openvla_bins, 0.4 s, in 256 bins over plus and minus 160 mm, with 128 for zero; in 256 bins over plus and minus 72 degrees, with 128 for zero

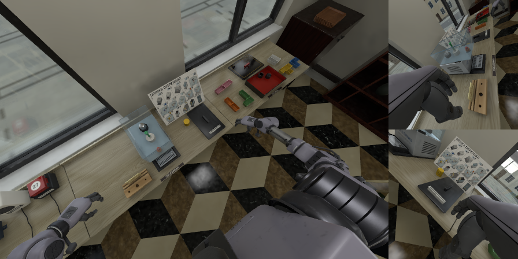R 351 -11 954, 0 39 92, -76 -60 25, 76, tips 15 1 124, 25 92 125, 5 92 125, -11 40 66, -27 37 59. L -452 354 603, -1 39 92, -18 90 -39, 32, tips 15 -23 125, 23 -70 125, 5 -70 125, -11 -40 66, -27 -38 60. Base. Camera 997, 0 -39 -92

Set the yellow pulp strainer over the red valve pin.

128 128 128 128 128 128 202 128 128 128 128 128 128 128 128 128 128 128 128 128 128 128 128 128 128 128 128 128 86 128 128 128 128 128 128 128 128 128 128 128 128 128 128 128 152 131 153
